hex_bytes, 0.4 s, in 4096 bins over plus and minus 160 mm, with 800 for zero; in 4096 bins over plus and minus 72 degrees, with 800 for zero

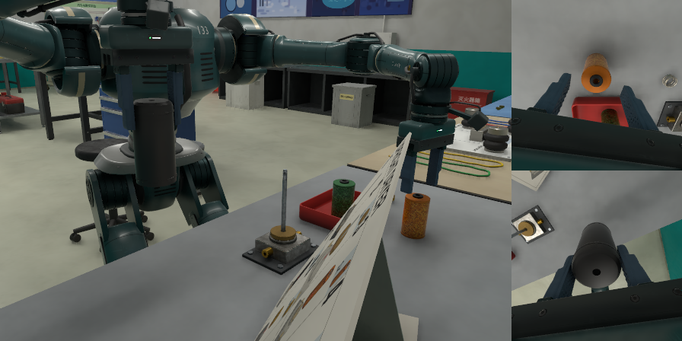R -142 114 578, 0 100 -1, -81 -1 -59, 56. L 318 271 761, 0 100 -1, -82 0 -57, 70. Base. Camera 381, 0 31 95, 100 -1 0

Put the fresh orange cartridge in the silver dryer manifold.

8008008008008008009417F77F59978008008005C4800800800
